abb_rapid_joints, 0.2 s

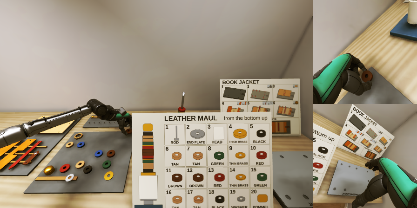R joints 88 110 -55 128 -92 78 -144, 379 -425 251, 0 0 -100, 97 -26 0, 96, tips 15 -12 123, 21 106 124, 4 106 125, -13 107 122, -28 104 102. L joints 86 50 -86 84 79 -46 22, 627 191 38, -5 -16 -99, -96 30 0, 16, tips 15 -26 124, 15 -71 125, 6 -44 70, -10 -40 62, -21 -39 56. Torso joints 229. Base. Camera 158 6 466, 87 6 -49, 7 -100 -1
T_ROB_R: MoveAbsJ [88.3,109.9,-54.8,128.0,-92.4,78.2,-143.9], vmax, fine, tool0;
T_ROB_R: g_MoveTo 96.0;
T_ROB_R: Set_thumb [15.0,-12.0,123.1];
T_ROB_R: Set_index [21.1,105.6,124.2];
T_ROB_R: Set_middle [3.9,106.3,125.3];
T_ROB_R: Set_ring [-12.5,106.7,121.6];
T_ROB_R: Set_little [-28.1,104.4,102.2];
T_ROB_L: MoveAbsJ [86.2,50.2,-85.9,84.3,79.3,-46.5,21.9], vmax, fine, tool0;
T_ROB_L: g_MoveTo 16.1;
T_ROB_L: Set_thumb [15.0,-26.4,123.9];
T_ROB_L: Set_index [15.1,-71.3,125.3];
T_ROB_L: Set_middle [6.1,-43.7,70.1];
T_ROB_L: Set_ring [-9.8,-40.1,62.2];
T_ROB_L: Set_little [-20.8,-39.4,56.2];
Set_torso [229.3];
Set_base [0.0,0.0,0.0];

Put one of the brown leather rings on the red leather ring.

T_ROB_R: MoveAbsJ [88.3,109.9,-54.8,128.0,-92.4,78.1,-143.9], vmax, fine, tool0;
T_ROB_L: MoveAbsJ [89.1,50.2,-84.1,85.3,80.4,-50.8,22.3], vmax, fine, tool0;
T_ROB_L: g_MoveTo 1.5;
T_ROB_L: Set_thumb [16.0,-34.2,122.0];
T_ROB_L: Set_index [16.0,-63.0,123.8];
T_ROB_L: Set_middle [6.1,-43.7,67.1];
T_ROB_L: Set_ring [-9.8,-40.1,59.1];
T_ROB_L: Set_little [-20.3,-40.2,54.5];
